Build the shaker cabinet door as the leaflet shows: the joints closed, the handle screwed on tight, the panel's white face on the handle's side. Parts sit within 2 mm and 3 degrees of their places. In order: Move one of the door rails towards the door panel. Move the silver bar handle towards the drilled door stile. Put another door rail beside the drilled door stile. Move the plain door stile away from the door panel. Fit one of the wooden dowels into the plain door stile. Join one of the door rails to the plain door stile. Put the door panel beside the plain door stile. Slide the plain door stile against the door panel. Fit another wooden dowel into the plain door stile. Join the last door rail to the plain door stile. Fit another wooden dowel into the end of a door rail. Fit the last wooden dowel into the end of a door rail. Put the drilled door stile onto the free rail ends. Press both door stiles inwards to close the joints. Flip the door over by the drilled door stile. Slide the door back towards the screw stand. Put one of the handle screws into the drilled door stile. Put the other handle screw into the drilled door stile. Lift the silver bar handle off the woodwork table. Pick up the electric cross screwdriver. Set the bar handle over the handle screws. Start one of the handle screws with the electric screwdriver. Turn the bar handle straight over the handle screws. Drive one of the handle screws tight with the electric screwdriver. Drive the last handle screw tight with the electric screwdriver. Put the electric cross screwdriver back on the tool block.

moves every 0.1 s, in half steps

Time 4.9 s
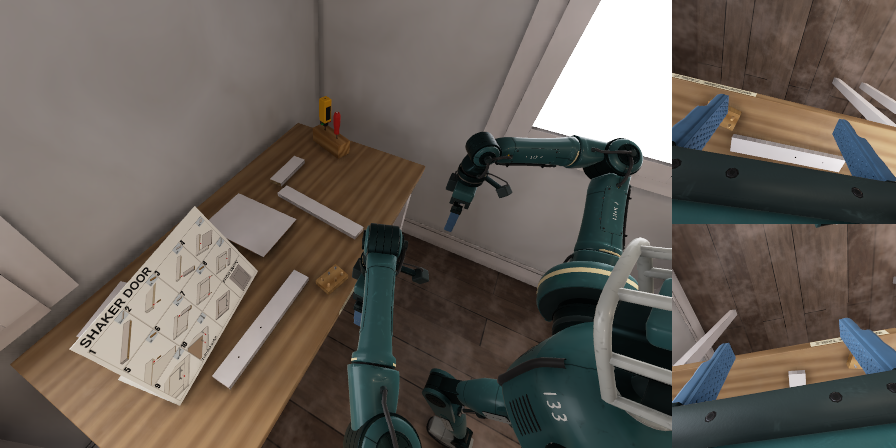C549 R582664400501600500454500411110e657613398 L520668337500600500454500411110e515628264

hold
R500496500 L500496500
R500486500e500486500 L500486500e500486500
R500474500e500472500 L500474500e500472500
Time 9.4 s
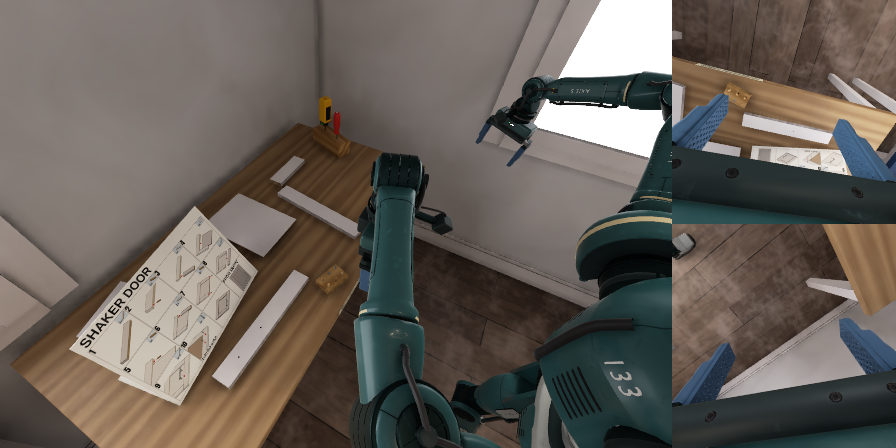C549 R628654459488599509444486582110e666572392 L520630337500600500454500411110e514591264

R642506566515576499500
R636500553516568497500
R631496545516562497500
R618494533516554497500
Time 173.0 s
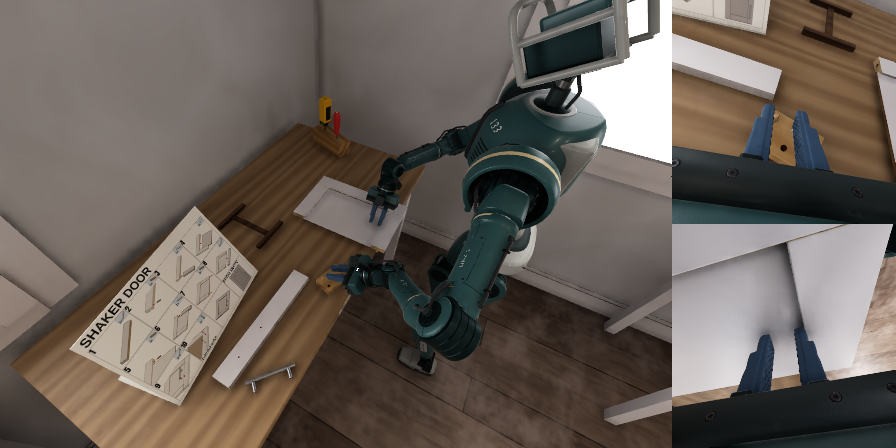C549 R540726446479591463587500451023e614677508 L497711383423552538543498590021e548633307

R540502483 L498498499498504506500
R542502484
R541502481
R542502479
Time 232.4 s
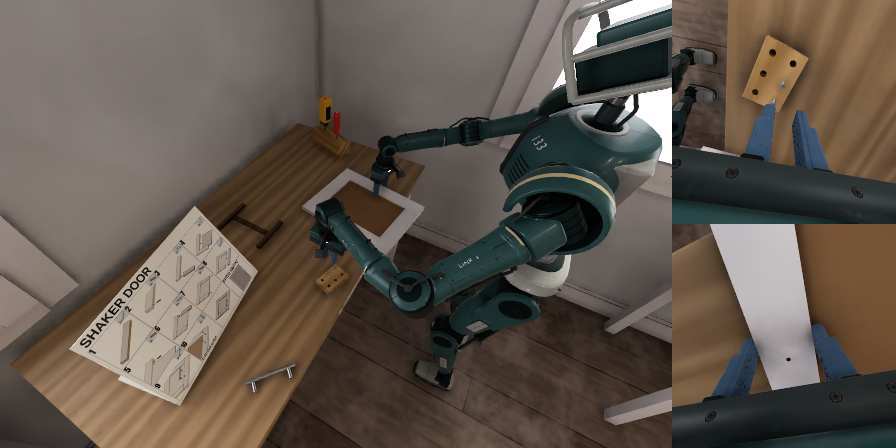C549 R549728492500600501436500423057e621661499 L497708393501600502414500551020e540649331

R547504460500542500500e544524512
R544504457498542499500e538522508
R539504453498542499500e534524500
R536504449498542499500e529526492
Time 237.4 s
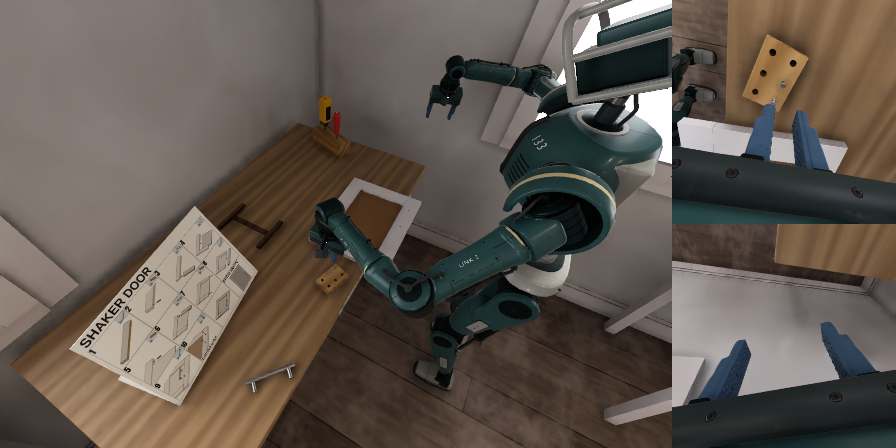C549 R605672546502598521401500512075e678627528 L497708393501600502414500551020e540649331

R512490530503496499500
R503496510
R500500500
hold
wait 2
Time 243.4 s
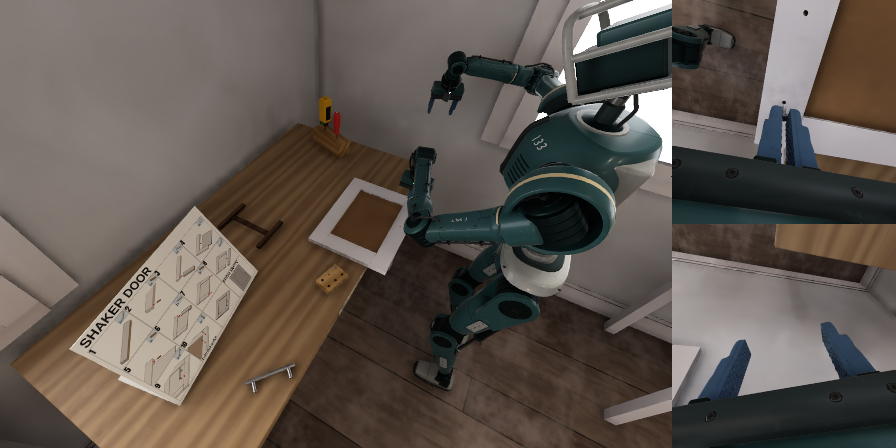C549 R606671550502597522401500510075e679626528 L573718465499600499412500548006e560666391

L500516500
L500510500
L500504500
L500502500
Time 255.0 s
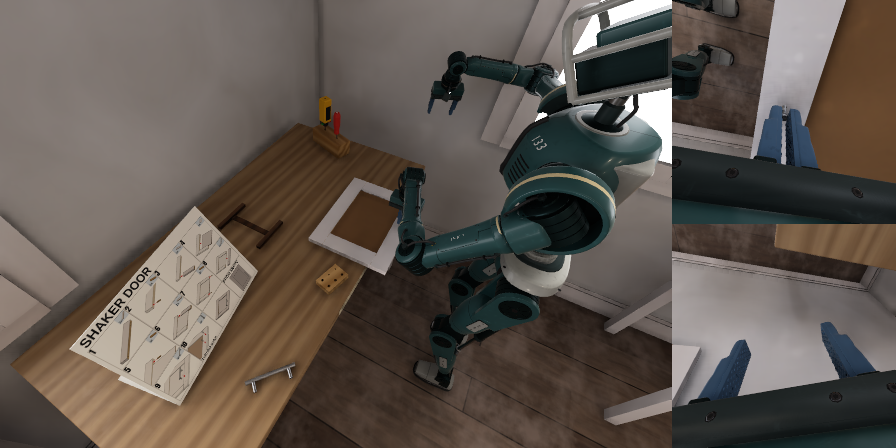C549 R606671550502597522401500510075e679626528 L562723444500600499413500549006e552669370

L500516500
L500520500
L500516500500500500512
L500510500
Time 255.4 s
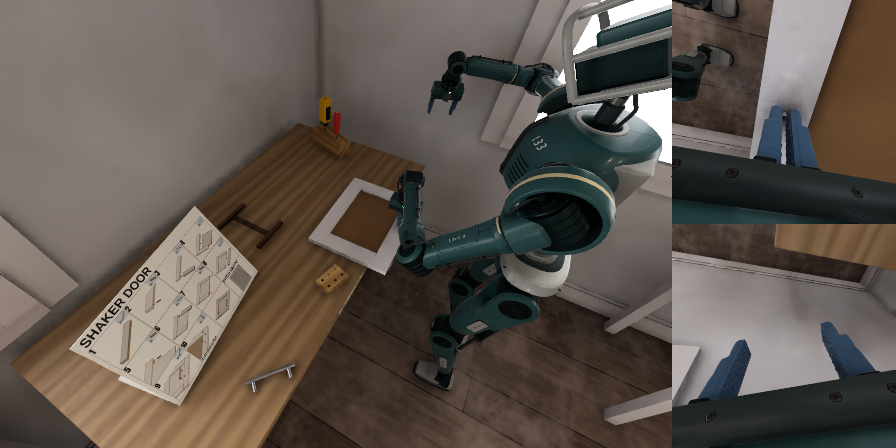C549 R606671550502597522401500510075e679626528 L562726444500600499413501548009e553670370

hold
hold
hold
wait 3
L500472500500500500516
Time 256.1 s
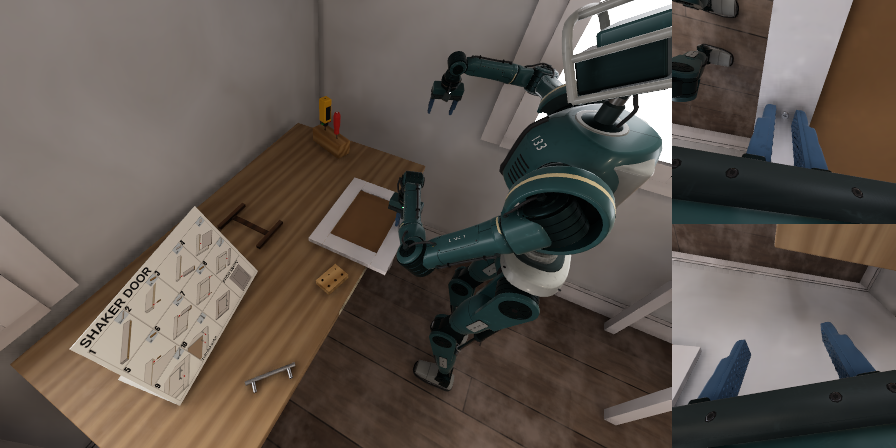C549 R606671550502597522401500510075e679626528 L562726444500600499413501549018e553670370

L497446497500498500500
L485436484501490503500
L470442461501478503500
L445458435505462504500
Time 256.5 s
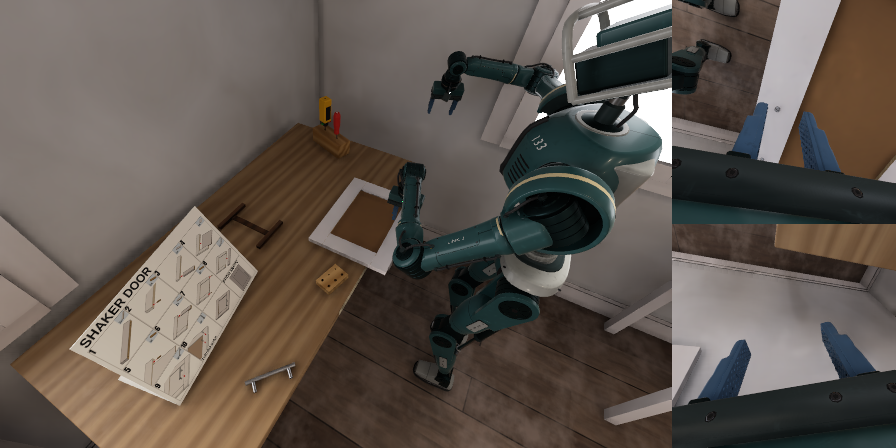C549 R606671550502597522401500510075e679626528 L558713439498600500408499539034e550668367

L427476411507450505500
L418490399507446505500
L417496396507444505500
L418500399506444507500
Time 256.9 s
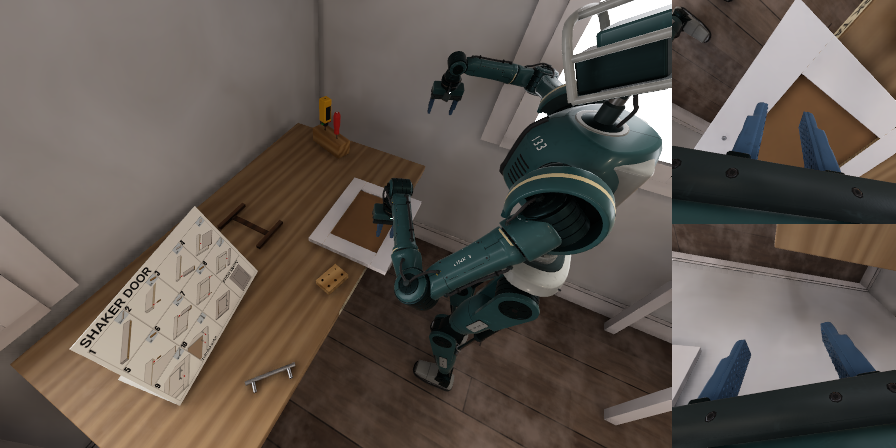C549 R606671550502597522401500510075e679626528 L541711418494600504400494499034e548666344

L416502398506444507500
L415502396506444507500
L416500398506446507500
L415500396506446507500
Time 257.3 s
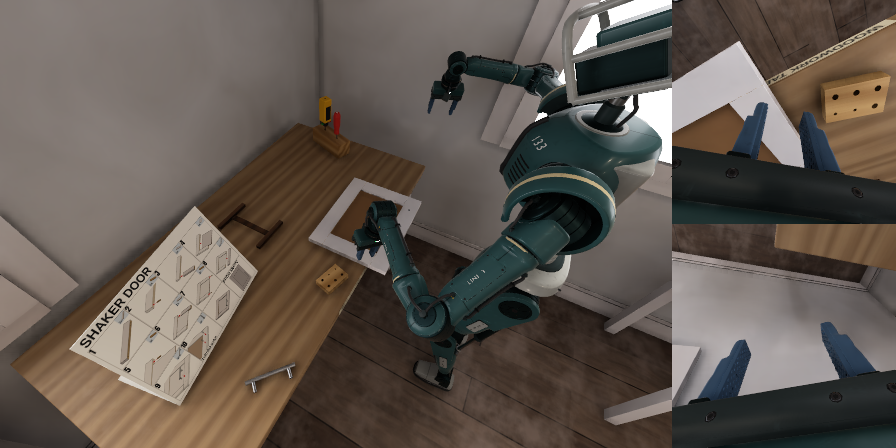C549 R606671550502597522401500510075e679626528 L523711396487599505409490459034e550660324

L417500396506446507500
L418500399507446505500e515456437
L415498396506444507500
L415498396506444507500
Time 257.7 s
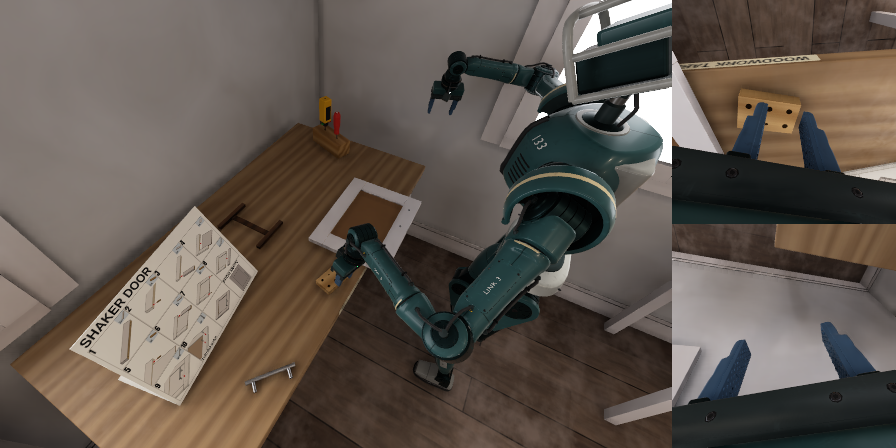C549 R606671550502597522401500510075e679626528 L505711374481598503433489426034e554651310

L419500397506446507500
L415500396506446507500
L417500396506446507500
L418500395508444507500
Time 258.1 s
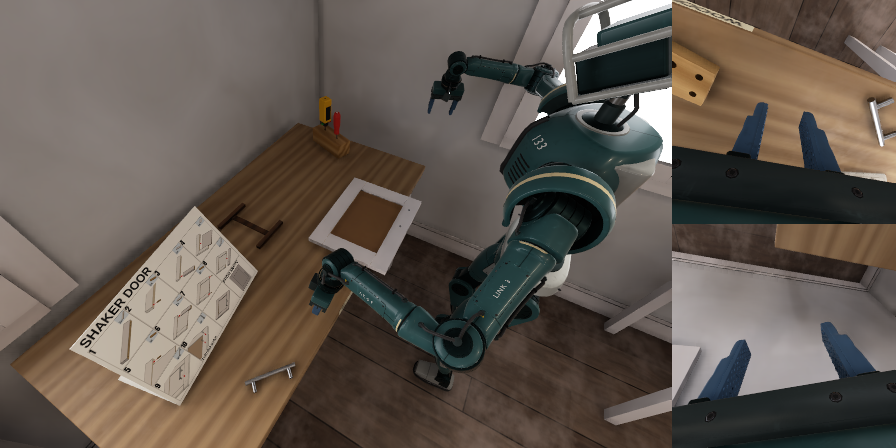C549 R606671550502597522401500510075e679626528 L487711352477597499468492406034e556646304

L417500396508444507500
L417500396506446507500
L418504399506446507500
L419516397506444507500
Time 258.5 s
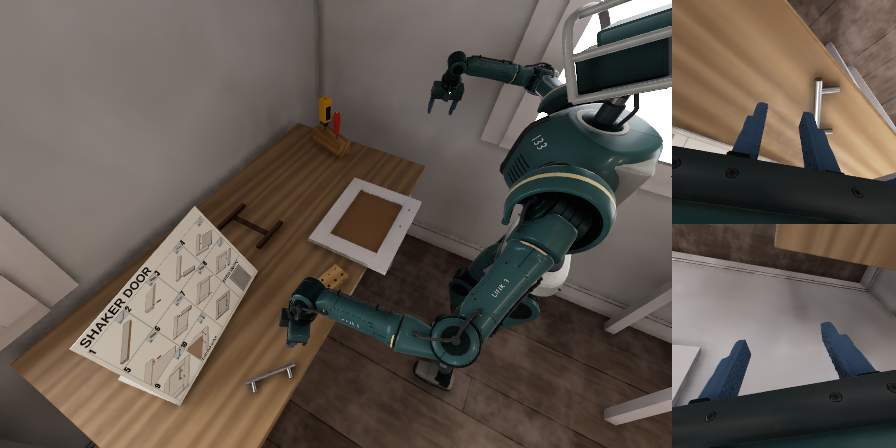C549 R606671550502597522401500510075e679626528 L469712330473596494509497400034e554646306

L423526403506448507500
L442526427504458506500
L462518454500472504500
L481510478499486502500
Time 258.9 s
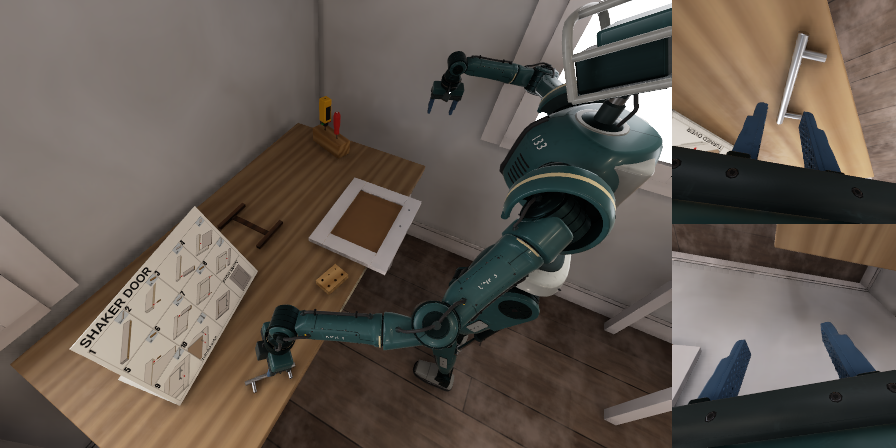C549 R606671550502597522401500510075e679626528 L459716315473596490536500407034e548649316

hold
hold
hold
L499524502
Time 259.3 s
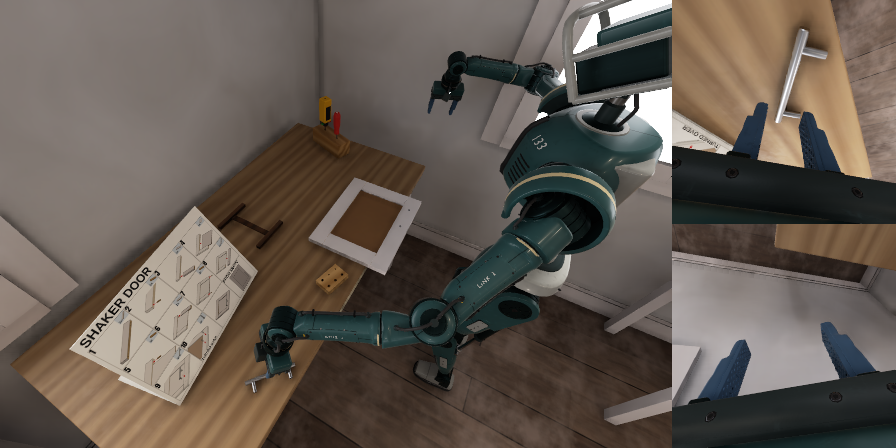C549 R606671550502597522401500510075e679626528 L458717315473596489536500407034e547649317

L500546500500502500492
L499556502
L498546499499500502500
L500536500
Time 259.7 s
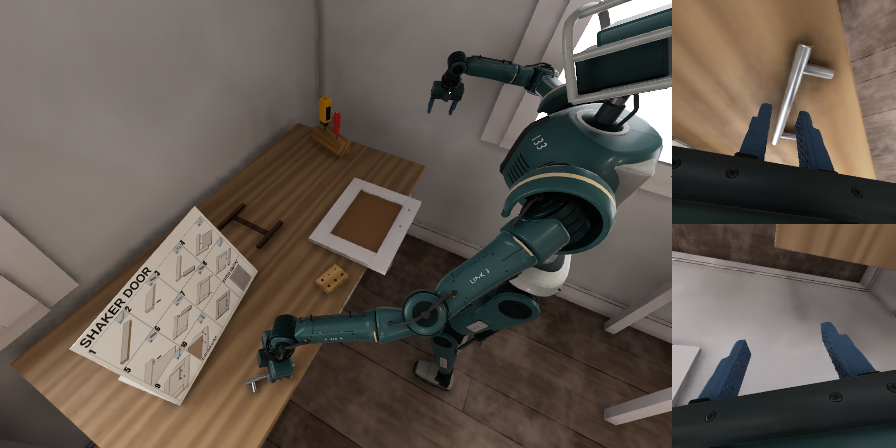C549 R606671550502597522401500510075e679626528 L458728315472596489536500407026e545652323

L500524500
L499516502
L499512502
hold
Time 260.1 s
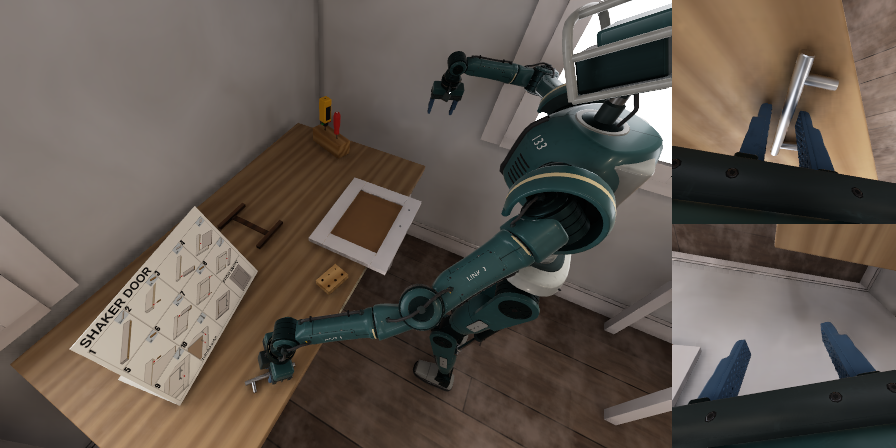C549 R606671550502597522401500510075e679626528 L458731315472595489536500407026e544653327

hold
hold
L500500500500500500474
hold
hold
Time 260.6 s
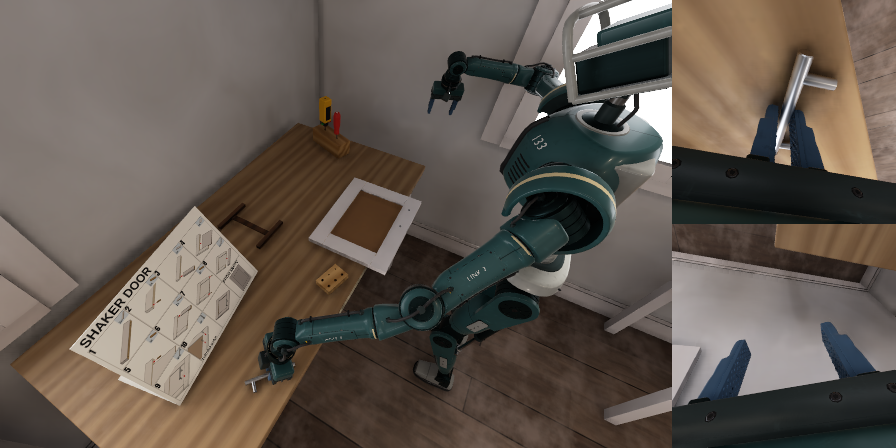C549 R606671550502597522401500510075e679626528 L458731315472595489536500407012e544653327

hold
hold
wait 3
L498466499
L500430500
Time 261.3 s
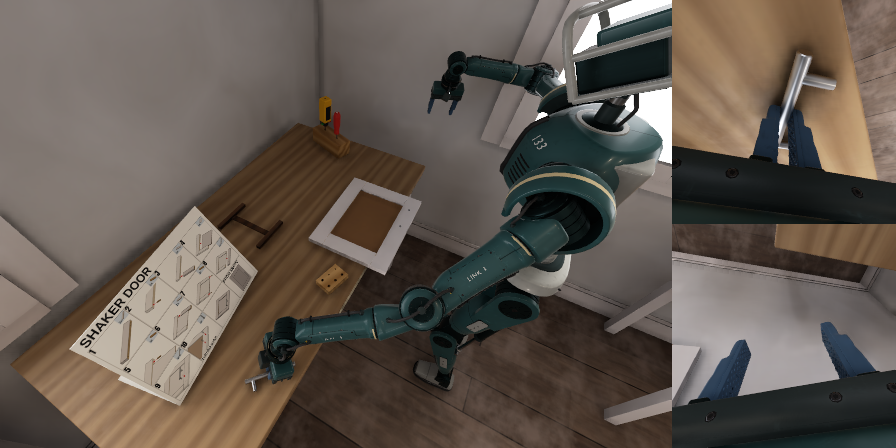C549 R606671550502597522401500510075e679626528 L458729316472595489536500407011e544652325

L507412505497502501500e527472429
L515420518496506505500e528474431
L523444534489518513500
R500500500 L531464548481528523500
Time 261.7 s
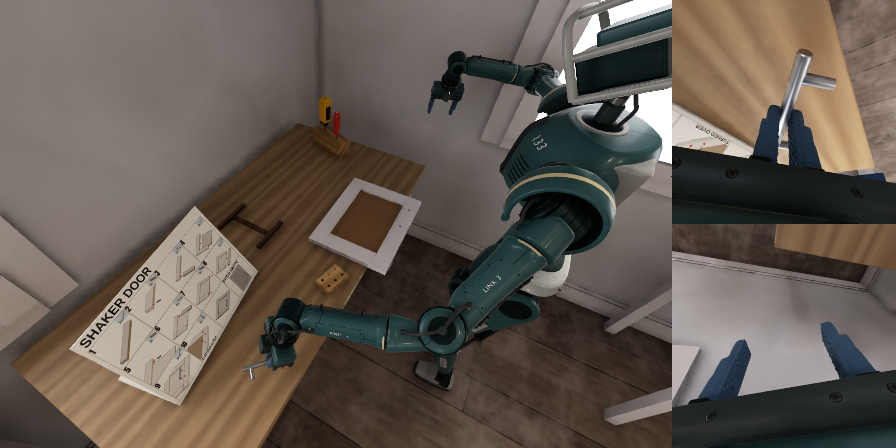C549 R606671550502597522401500510075e679626528 L461713319467593487530497405011e551648310

L540476564474536529500
L546480577471542532500
L550482585470544534500
L551482587470544534500
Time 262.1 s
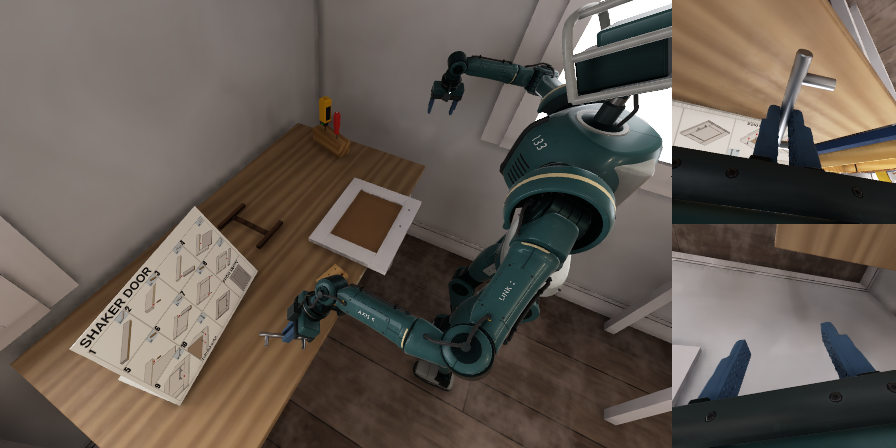C549 R606671550502597522401500510075e679626528 L470708334442580482505481402011e559644300

L552482590470544534500
L551480587472542534500
L552480590470544536500
L552480590470544536500
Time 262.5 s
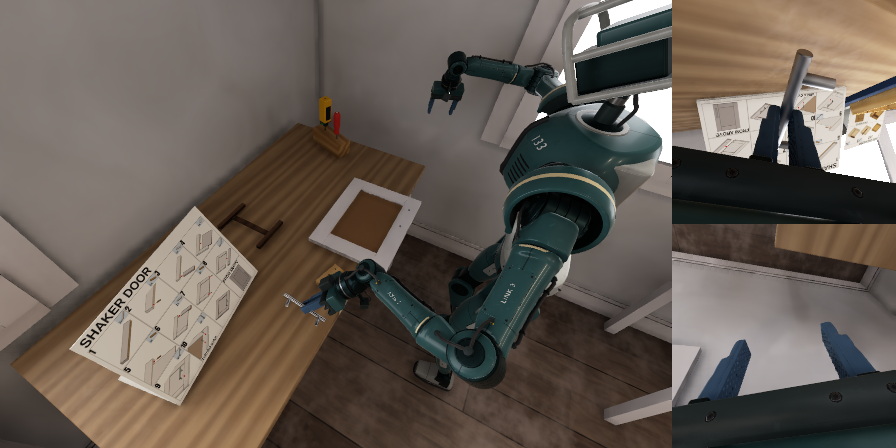C549 R606671550502597522401500510075e679626528 L481705353420559490481459411011e562647299

L554480591470542536500
L554480591470542536500e510532514
L555480593470544536500e507530515
L555480593470544536500
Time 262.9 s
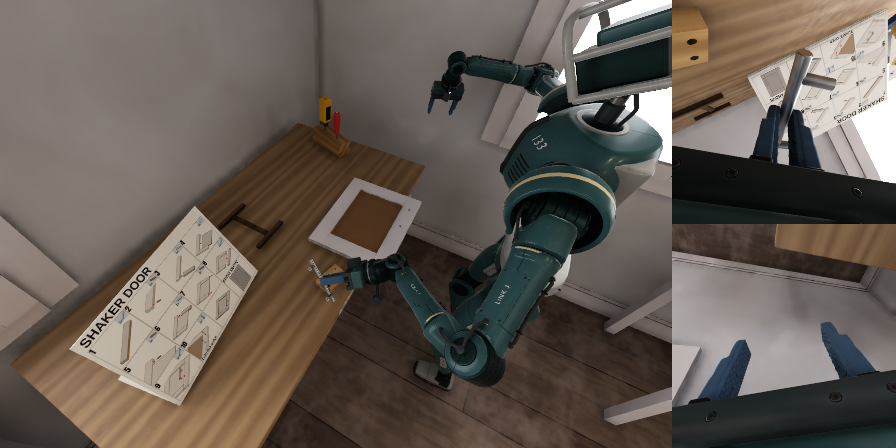C549 R606671550502597522401500510075e679626528 L493701372407536507469435431011e565654301

L557480594470544536500
L559480593471544536500
L559482593472542534500
L562482596470542536500
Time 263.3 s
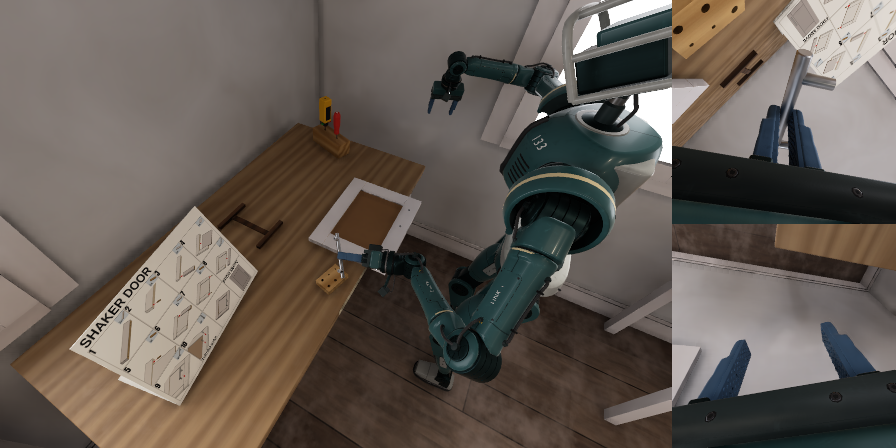C549 R606671550502597522401500510075e679626528 L505697392406516531471415457011e567660305

L562482596470544536500e492516522
L563484594470544534500
L563484594470544536500
L566486593470544536500
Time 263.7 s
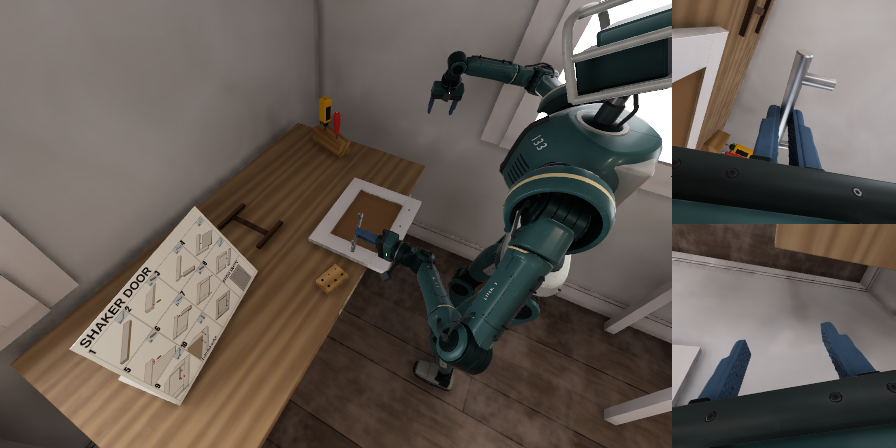C549 R606671550502597522401500510075e679626528 L519693412418503557485402485011e565664310

L556488579474538529500
L540492558482528521500
L522496532491516512500
L508498512496506505500
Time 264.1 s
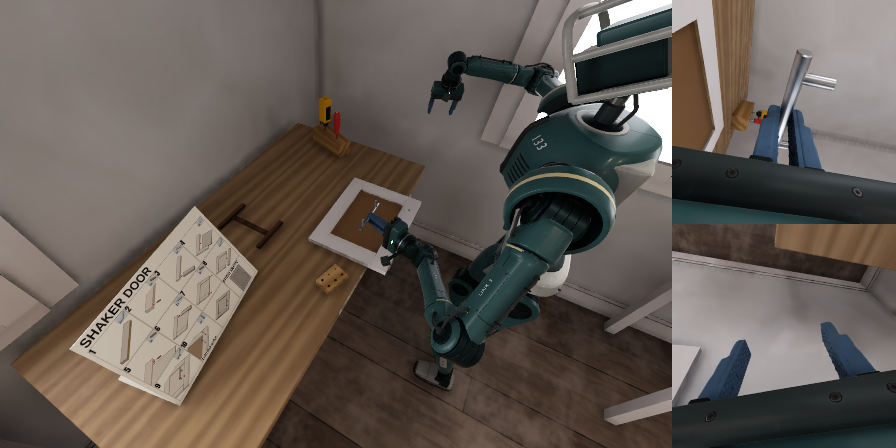C549 R606671550502597522401500510075e679626528 L528692424432500573500400500011e564666314

hold
hold
hold
hold
B500500501
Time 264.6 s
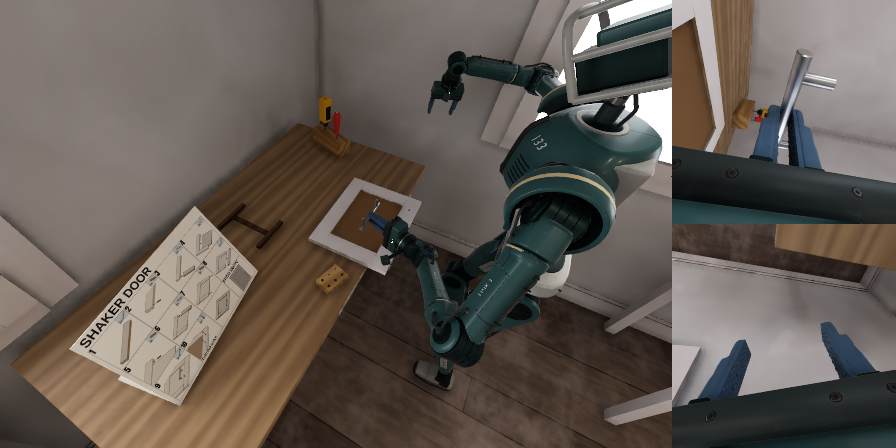C549 R606671550502597522401500510075e679626528 L528692425432500573500400501011e563666314

B500497505
B502492513
B504486523
B505481532
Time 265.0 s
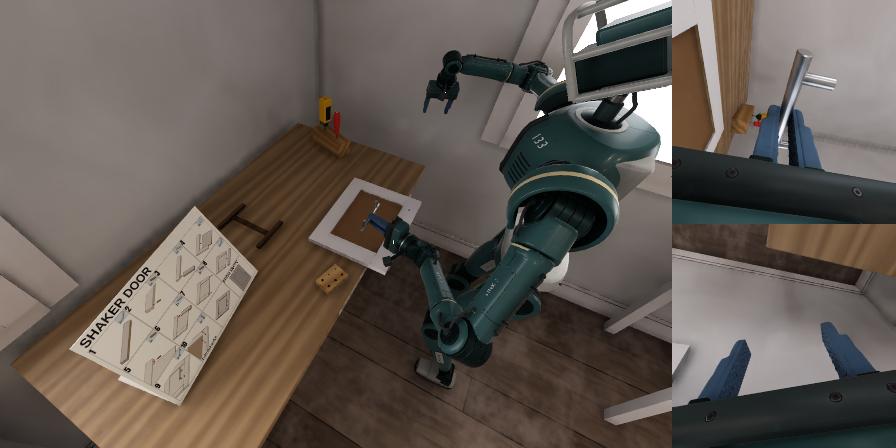C549 R600671552501597523400500506075e675626532 L528692423429500570500400501011e567666314

B507477540
B508473547
B509469554
B510466558
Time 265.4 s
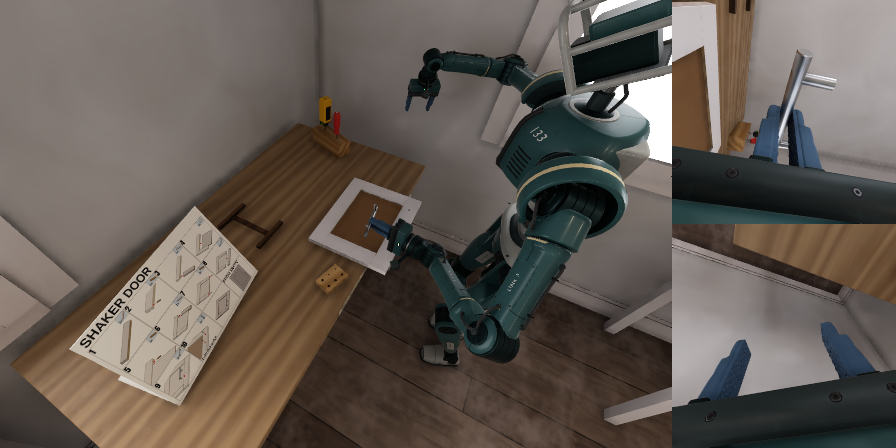C549 R581671556498597522400500491075e660626546 L529692418419500559500400501011e582666315

B511464561
B512463564
B512464564
L500500500 B511464563
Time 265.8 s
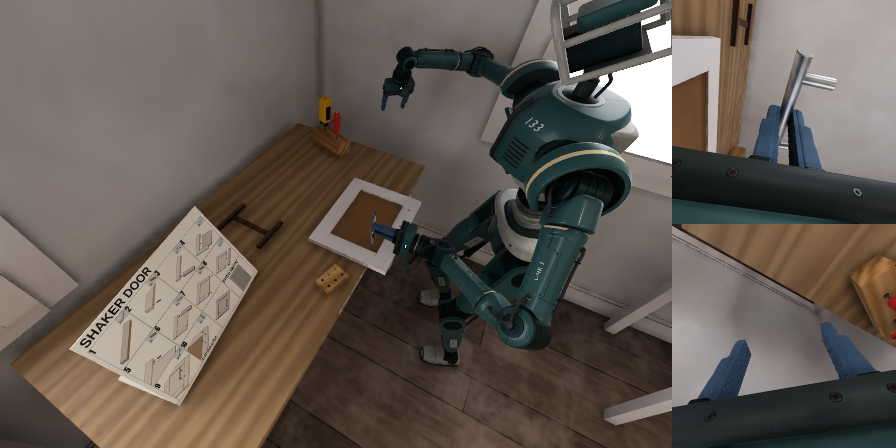C549 R556671557494597522404500473075e635626562 L530692412410500543500400501011e601666321

B510465560
B510466558
B509470552
B508474546
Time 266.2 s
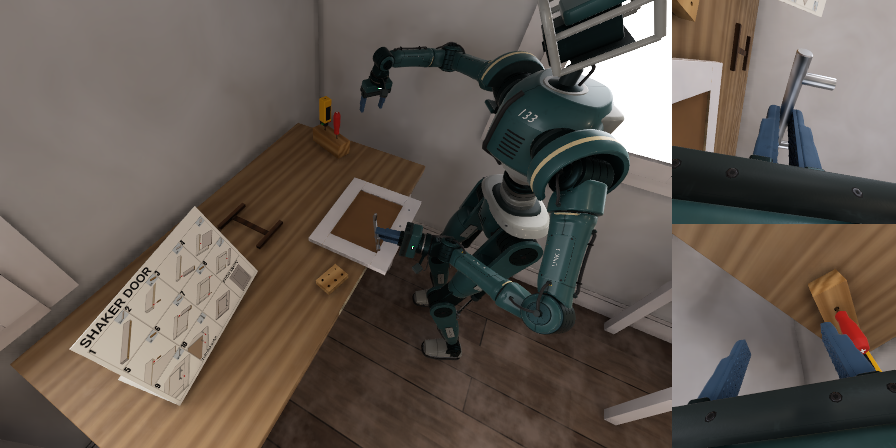C549 R534671554491597520409500458075e610626573 L532692407404500528500400501011e618666329

B507478539
B505482530
B503487521
B502493513
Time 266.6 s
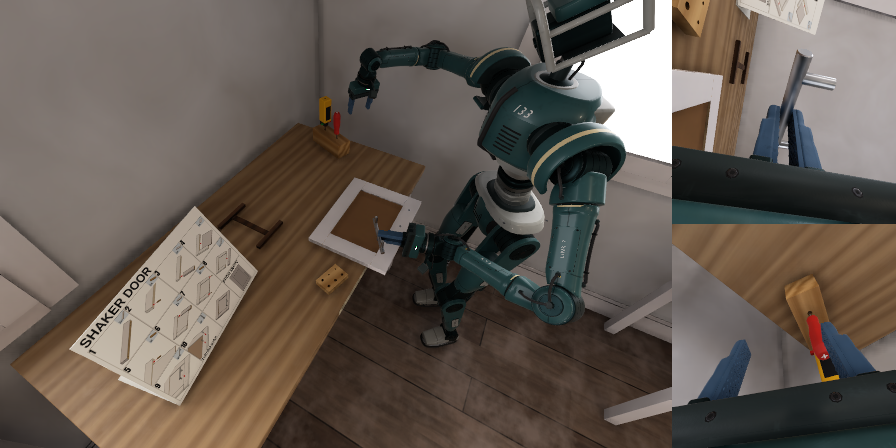C549 R523671552489597519413500450075e596626577 L533692405402500520500400501011e626666335

hold
hold
hold
hold
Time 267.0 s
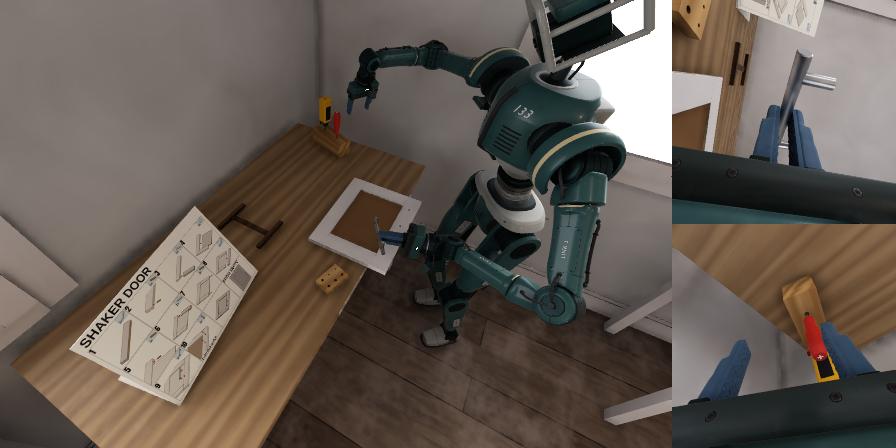C549 R523671551489597519413500450075e594626577 L534692404402500519500400501011e627666335

hold
hold
R471498526500496500500
R442498553500492500500
R427498564500488500500
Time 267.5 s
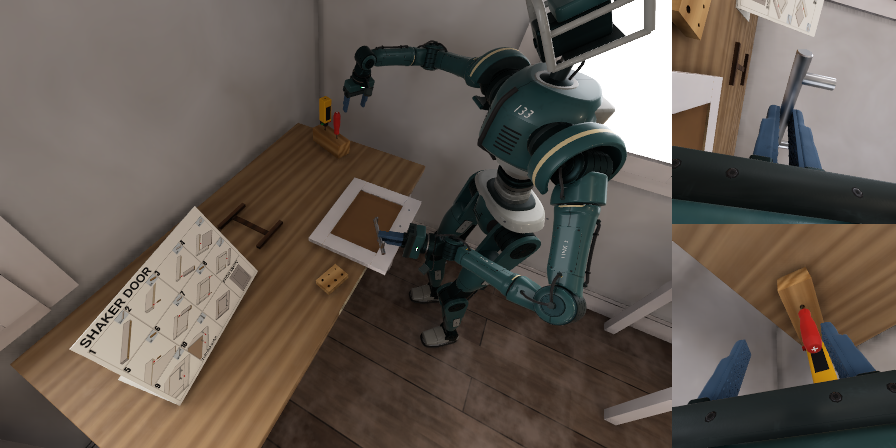C549 R517671556488597519415500448075e592627575 L534692404402500519500400501011e627666335

R429496565500488500500
R429494565500488500500
R429496565502488501500
R429498565502488501500
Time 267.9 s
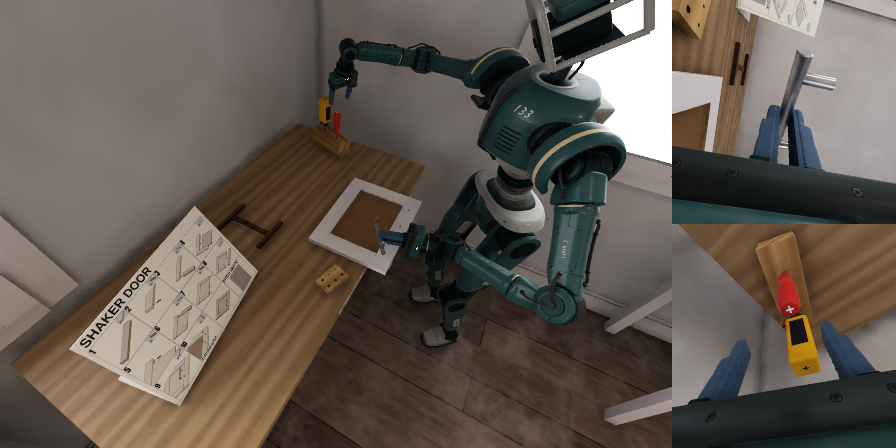C549 R502670570487598518420500440075e583628570 L534692404402500519500400501011e627666335

R433498560502490501500
R446496548501492503500
R465498532501494503500
R483498517
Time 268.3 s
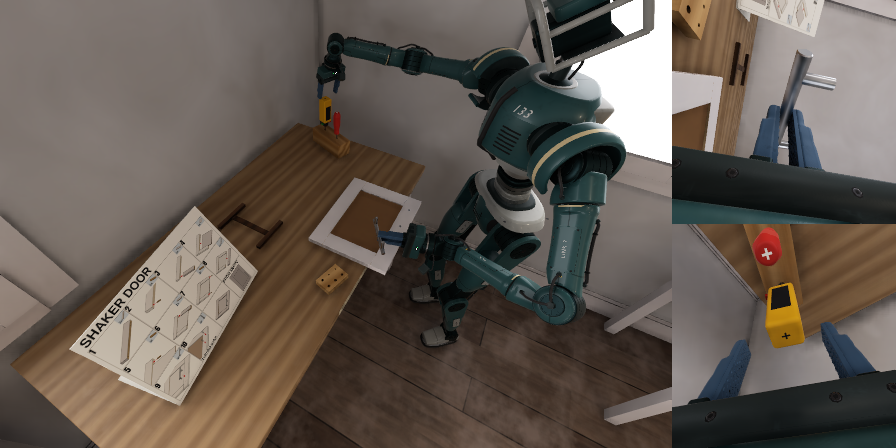C549 R491670580486597517423500436075e573626562 L534692404402500519500400501011e627666335

hold
hold
R499500502
hold
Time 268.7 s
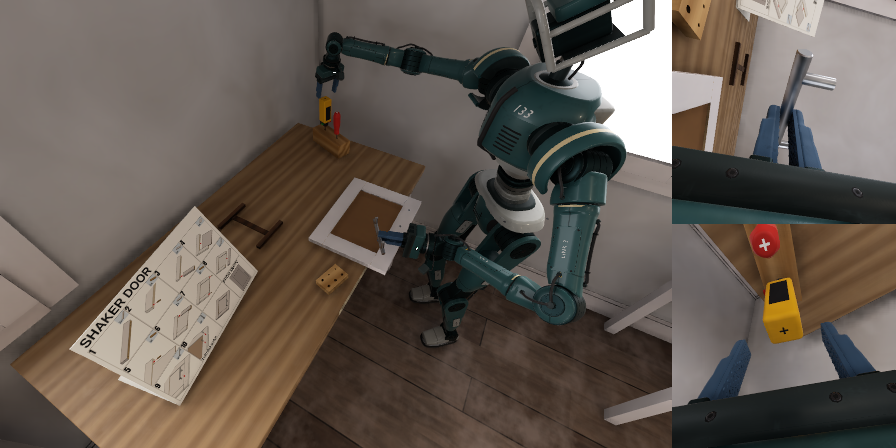C549 R490670581485597517424500435075e572626561 L534692404402500519500400501011e627666335

hold
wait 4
R497500501
hold
R500498500
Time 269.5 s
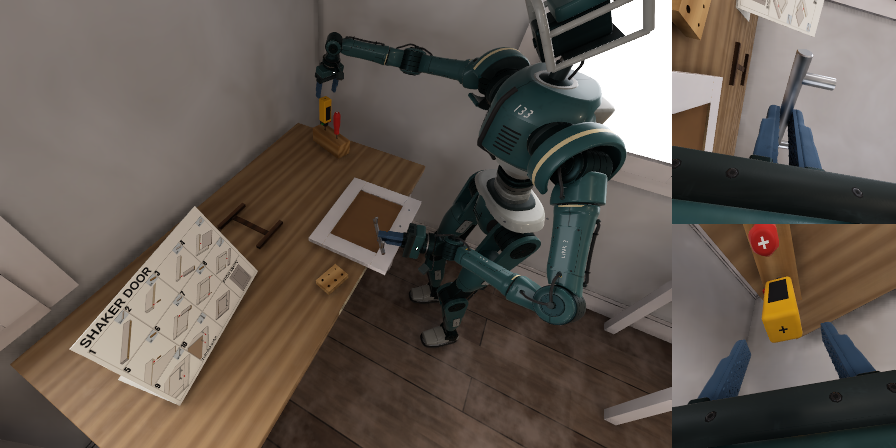C549 R489670581485597517424500435075e571626561 L534692404402500519500400501011e627666335

hold
R499514502
R496540505
R493560506
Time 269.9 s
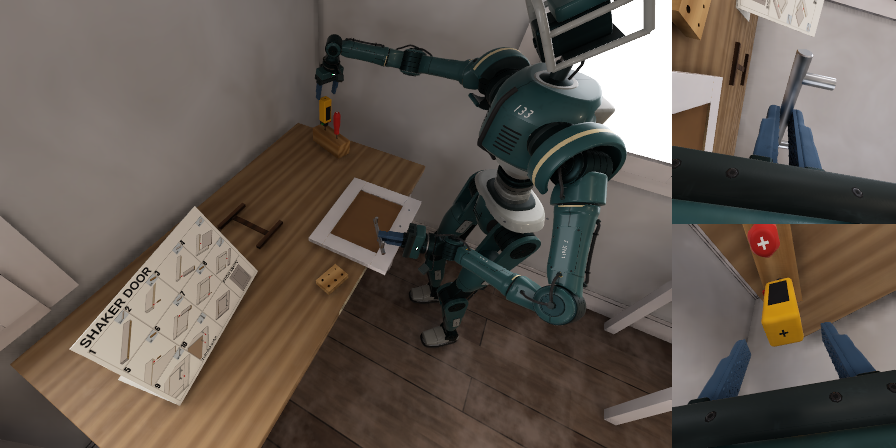C549 R489673582485597517424500435075e571627560 L534692404402500519500400501011e627666335

R493564508501500498500
R495560507501500498485
R496552505
R497544503
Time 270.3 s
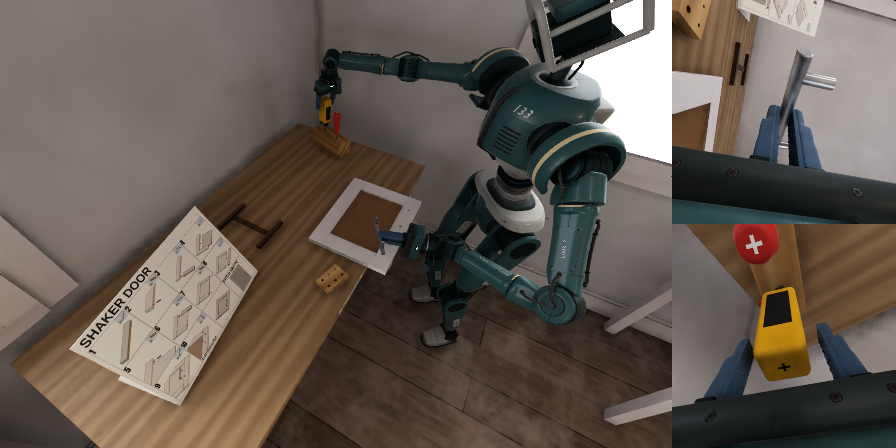C549 R488686583486597518424501436062e569631557 L534692404402500519500400501011e627666335

R497534501
R500526500
R500518500
R500512500
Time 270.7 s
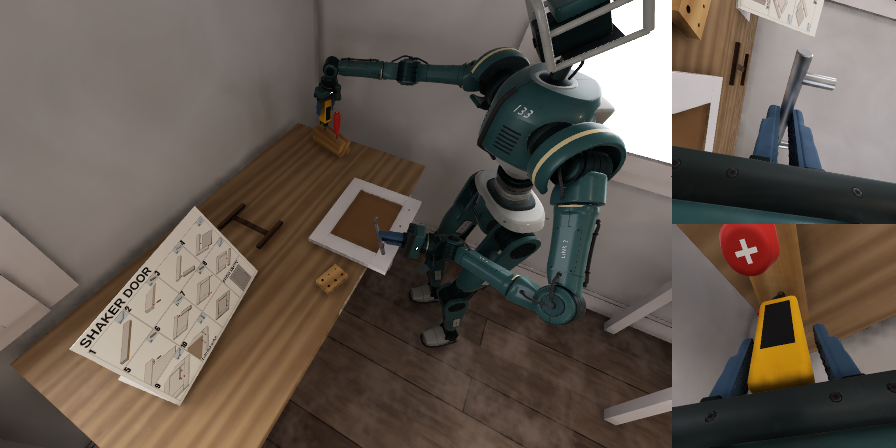C549 R488692583486597518424501436060e568633555 L534692404402500519500400501011e627666335

hold
hold
hold
R500500500500498500460
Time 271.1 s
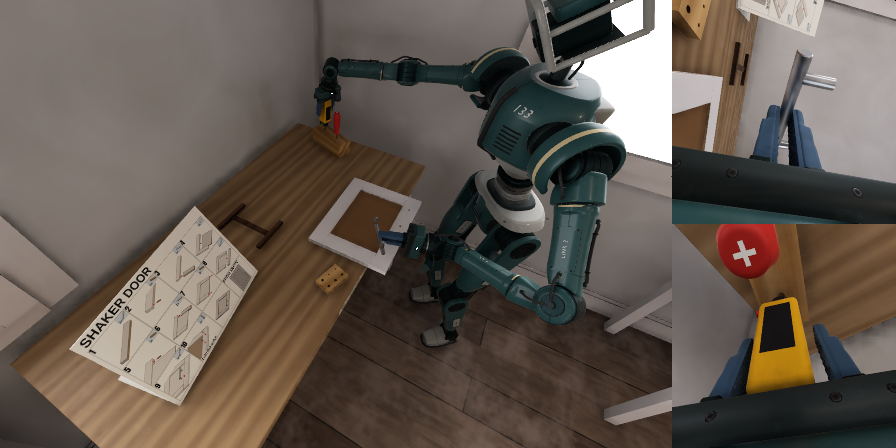C549 R488692583486597518424501435060e568633555 L534692404402500519500400501011e627666335

R500500500500498500460
R500500500500500500460
R500498500500502500460
R502500501500500500490
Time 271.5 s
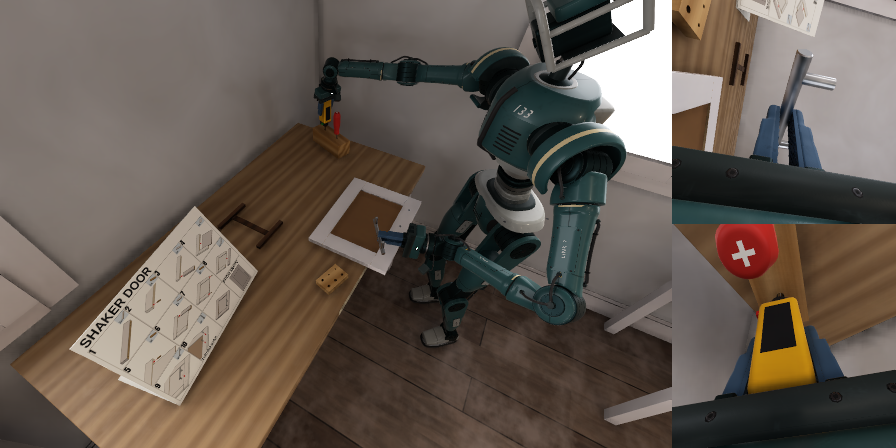C549 R488692583486597517424500435042e568633555 L534692404402500519500400501011e627666335

R502500501500500500490
R502500501500500500490
hold
hold
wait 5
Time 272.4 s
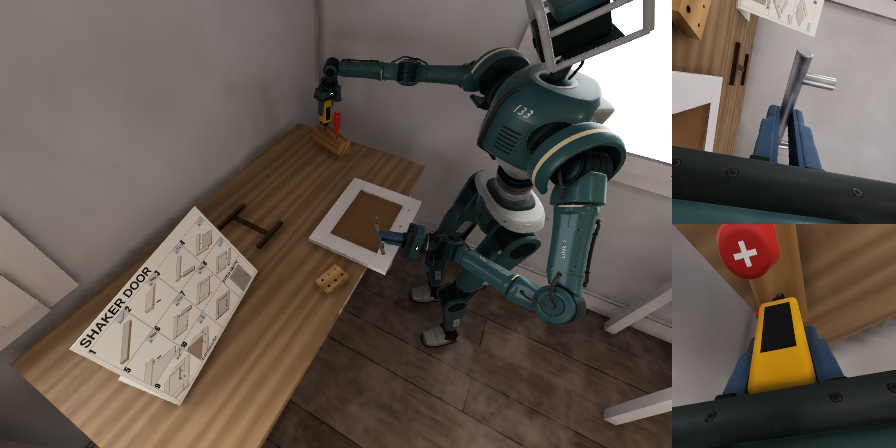C549 R488692583485597517424500435042e569634555 L534692404402500519500400501011e627666335

hold
R502488501
R502476501
R502460501
R502450501e502476511
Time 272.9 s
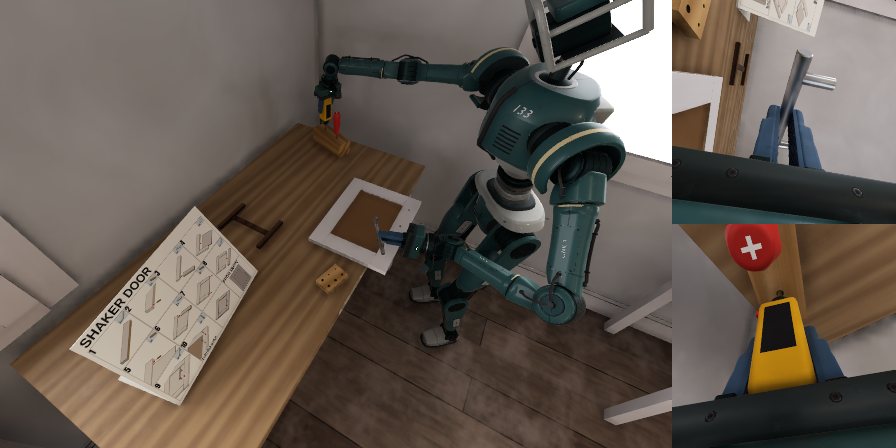C549 R488689583485597517424500435042e569632557 L533692404402500519500400501011e627666335

R500440500e501472509
R500436500e499470508
R501434498
R500436500
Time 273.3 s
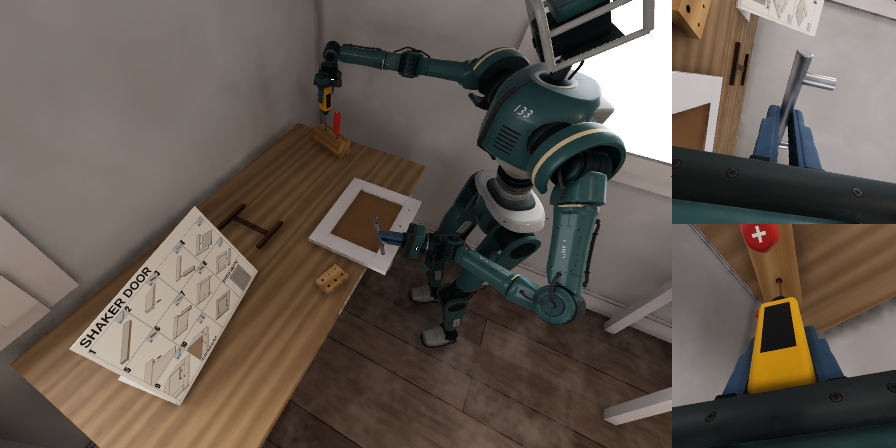C549 R488676583486597517424501435042e570626559 L533692404402500519500400501011e627666335

R499450497
R499468497
R500484500
R500492500
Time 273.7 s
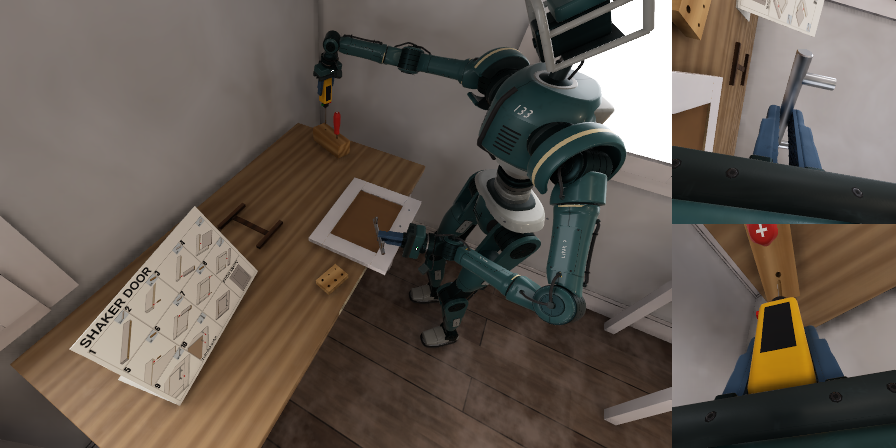C549 R488669583486597517424500435042e569624559 L534692404402500519500400501011e627666335

hold
hold
R487498465500484500500
R473498430500466500500
